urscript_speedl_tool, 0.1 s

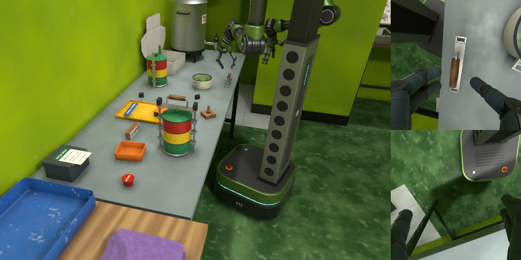R 517 654 2012, 0 100 0, -56 0 -83, 126, tips 0 -75 146, 12 74 147, -12 74 147. L 220 650 1836, 18 98 -5, -96 19 22, 42, tips 0 30 145, 12 -29 146, -12 -29 146. Base. Camera 1566, 2 52 85, 100 -3 0

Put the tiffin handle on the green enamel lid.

speedl(in_tool([0.000, 0.000, 0.000, 0.00, 0.00, 0.00]), a=5) # right
rq_move(0) # right
set_thumb([0.000, 0.000, 0.000]) # right
set_index([0.000, 0.000, 0.000]) # right
set_middle([0.000, 0.000, 0.000]) # right
speedl(in_tool([-0.001, 0.000, 0.011, 0.00, 0.00, 0.00]), a=5) # left
rq_move(170) # left
set_thumb([0.000, 0.000, 0.000]) # left
set_index([0.000, 0.000, 0.000]) # left
set_middle([0.000, 0.000, 0.000]) # left
set_base([0.000, 0.000, 0.00])
